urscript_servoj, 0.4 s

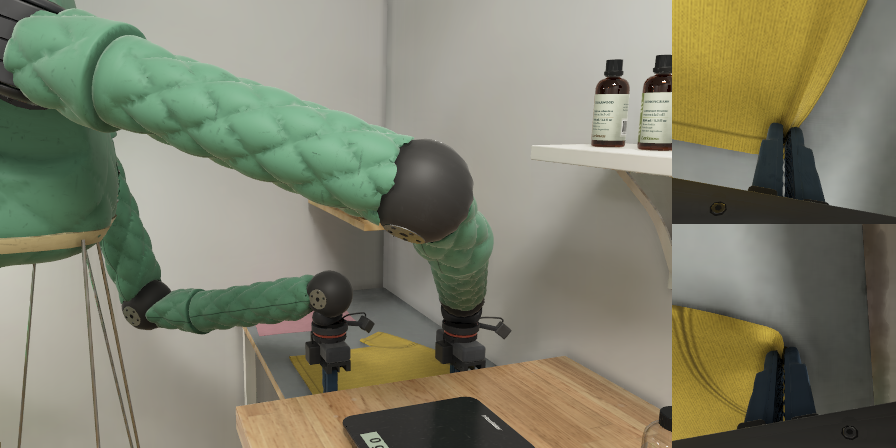R joints 71 34 -107 85 -106 61 -123, 782 -176 814, 0 0 -100, 0 -100 0, 4. L joints 13 6 -47 102 14 -106 50, 545 -99 814, 0 0 -100, 0 -100 0, 4. Torso joints 892. Base. Camera 208 -1131 1360, 32 93 -18, 95 -32 0
servoj([1.2309, 0.5994, -1.8654, 1.4792, -1.8474, 1.0671, -2.1440]) # right
rq_move(246) # right
servoj([0.2269, 0.1057, -0.8256, 1.7863, 0.2402, -1.8486, 0.8708]) # left
rq_move(245) # left
set_torso([0.892])
set_base([0.000, 0.000, 0.0000])

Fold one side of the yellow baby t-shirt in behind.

servoj([1.2269, 0.5944, -1.8664, 1.4764, -1.8492, 1.0653, -2.1413]) # right
rq_move(247) # right
servoj([0.2239, 0.1106, -0.8239, 1.7860, 0.2411, -1.8450, 0.8685]) # left
rq_move(255) # left
set_base([0.000, 0.000, 0.0001])
